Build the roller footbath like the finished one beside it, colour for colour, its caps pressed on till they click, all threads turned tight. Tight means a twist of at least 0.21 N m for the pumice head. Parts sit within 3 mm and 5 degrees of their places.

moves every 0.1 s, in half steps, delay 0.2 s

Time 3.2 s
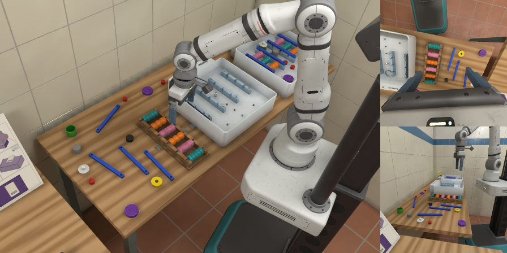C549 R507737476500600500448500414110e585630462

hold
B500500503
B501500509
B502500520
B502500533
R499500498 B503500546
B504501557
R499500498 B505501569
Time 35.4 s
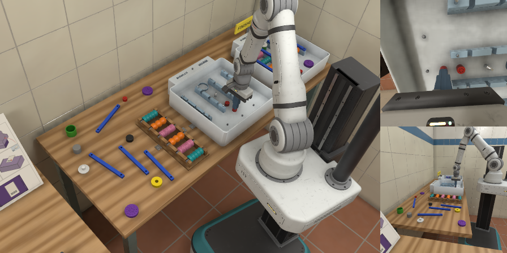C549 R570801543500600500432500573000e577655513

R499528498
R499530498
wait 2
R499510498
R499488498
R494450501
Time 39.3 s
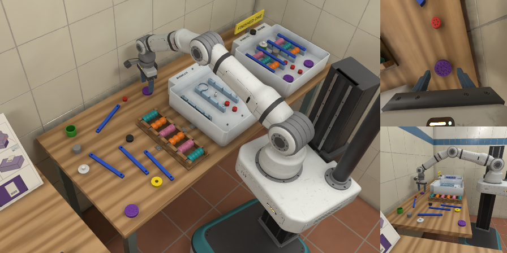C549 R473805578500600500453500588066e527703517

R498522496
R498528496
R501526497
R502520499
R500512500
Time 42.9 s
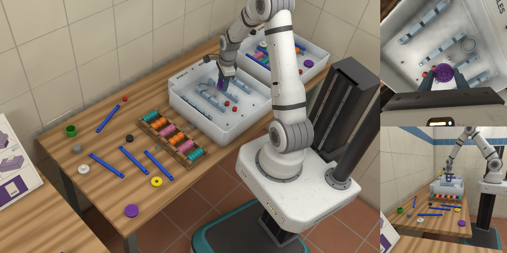C549 R558785559500600500478500598049e572651507

R605522477499508498500
R601530477499508498500
R587542482499508498500
R567550486500506500500
R537544492
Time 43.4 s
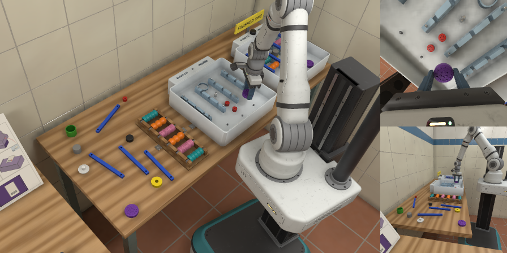C549 R585791553500600500487500599049e587650508

R513534495
R502520499
R498512501
hold
R500502500
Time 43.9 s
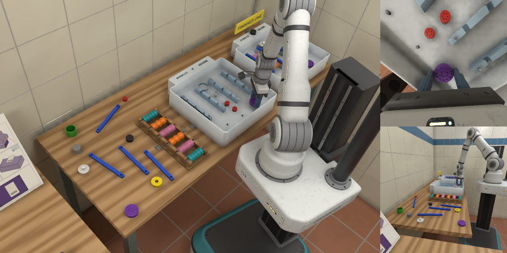C549 R592800551500600500489500599049e592656515

R500500500
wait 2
R498502501
R498506501
R498510501
R500510500
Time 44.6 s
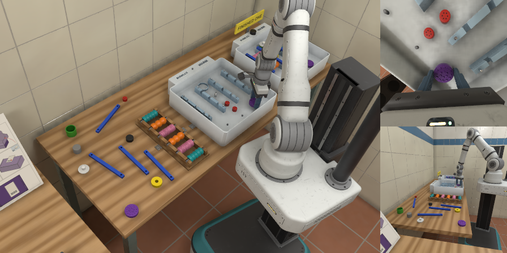C549 R592801551500600500489500599049e592656516

R500510500
R500510500
R500508500
hold
hold
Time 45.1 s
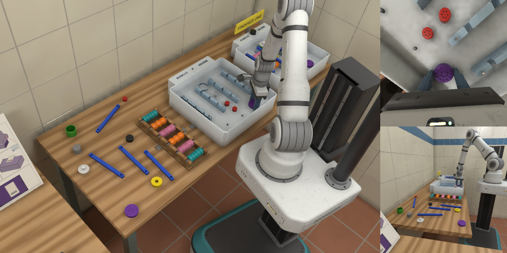C549 R592803551500600500489500599049e592658518

R500502500
R500500500500502500510
R500500500500502500508
hold
hold
R500498500
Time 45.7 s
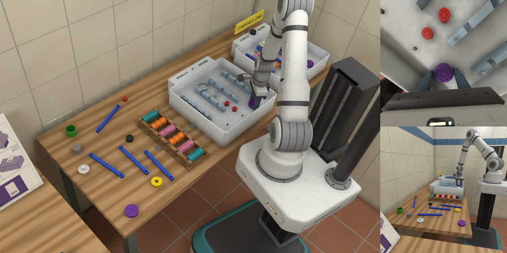C549 R592803551500600500489500599056e592658518

R500490500
R500482500
R502482499
R502486499
hold
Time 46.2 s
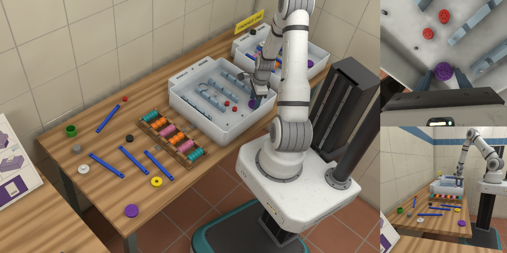C549 R592801551500600500490500599057e592657517

hold
R500500500500500500460
R500500500500500500460
R500500500500500500460
R499500498500500500460
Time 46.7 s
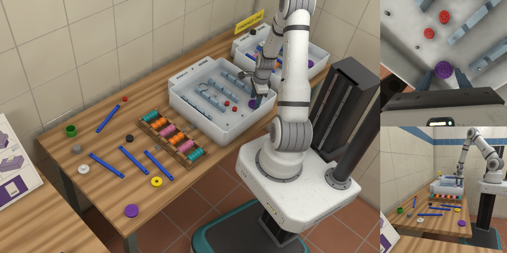C549 R592800551500600500490500599054e592656515

R499500498500500500460
hold
hold
hold
hold
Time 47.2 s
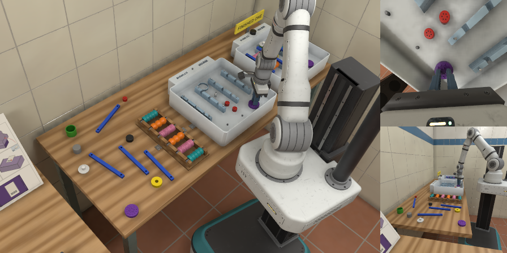C549 R592800551500600500490500599009e592656515

hold
hold
R500506500
R500512500
R500516500
R500516500
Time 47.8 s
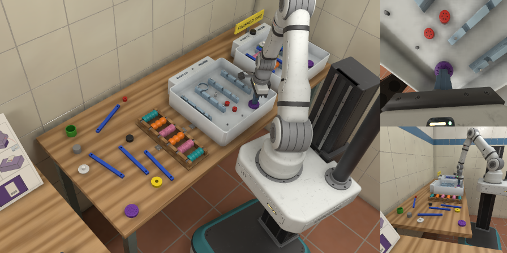C549 R592801551500600500490500599000e592656516

R501520502
R501526502
R500528500
hold
hold
R500508500
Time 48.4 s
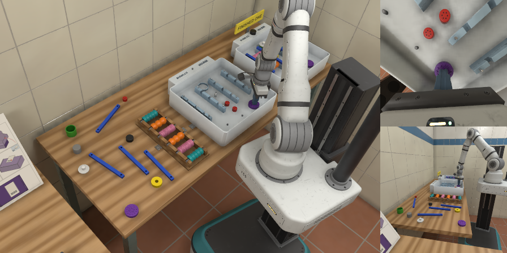C549 R592801551500600500490500599000e592657517

R498484501
R492448493500498500500
R481418481500498500540
R461418459500496500540
R444436443500494500540
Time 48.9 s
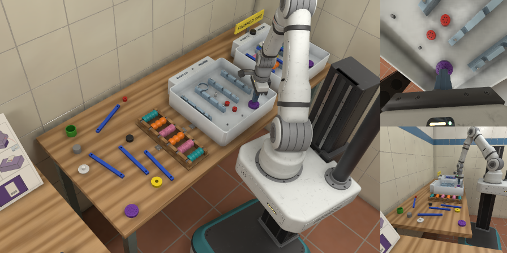C549 R591794550500600500489500599000e592653513

R432460429500494500540
R427478423500494500540
R423490420500494500540
R421496421498494501532
R423500420498494501500
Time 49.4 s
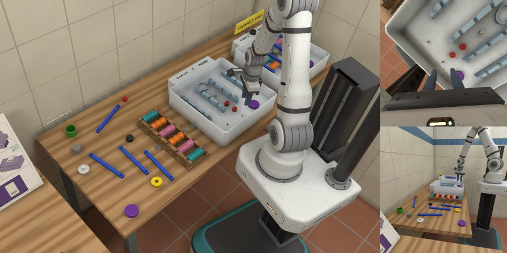C549 R575782534500600501484499599038e584641494

R423502420498494501500
R423500420500492500500
R423500420500492500500
R421500421498494501500
R421502421498494501500
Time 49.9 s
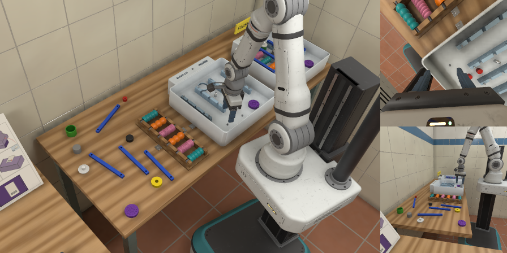C549 R554782512501600501478500597066e572637483

R421502421499494503500
R422502419499494503500
R422502419498494501500
R421502421500492500500
R419502422500492500500
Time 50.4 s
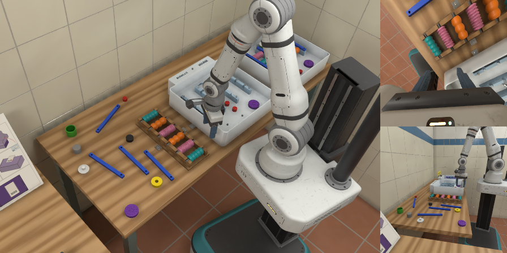C549 R534782491500600500472500596066e561636472

R420504420498494501500
R420506420498494501500
R420506420498494501500
R420506420498492501500
R421508421498494501500
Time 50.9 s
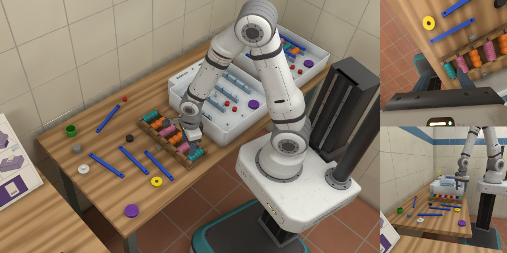C549 R513783471501600501466499594066e549639460

R419512422498494501500
R419514420499494503500
R421516421498492501500
R423516420498492501500
R424520422498494501500
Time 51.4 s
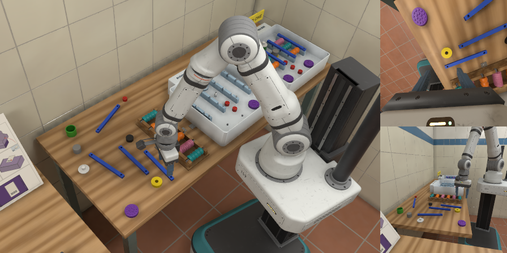C549 R493785450500600501460500592066e538644449

R424526422500494500500
R426534426500494500500
R429542428498494501500
R443552442499496503500
R460560458499496503500
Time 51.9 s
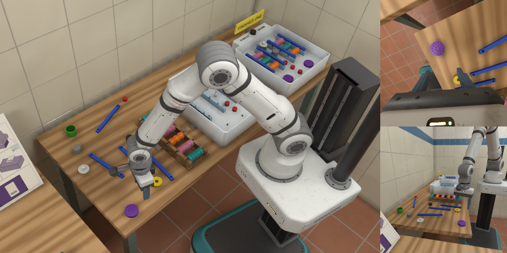C549 R473792429501600501455500589066e525655437

R477550478
R492534493
R500520500
R501512502500500500500
R500506500
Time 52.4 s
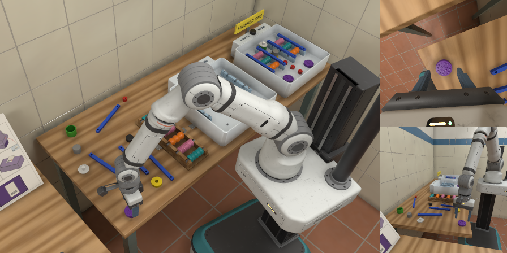C549 R465804422500600500453500588066e514667431

R500502500
hold
hold
R501512502
R501522502
R501528502
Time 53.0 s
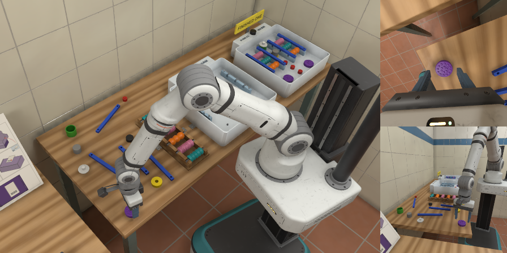C549 R465806422500600500453500588066e513668430

R500526500
R500520500
R498512501
R500506500
hold
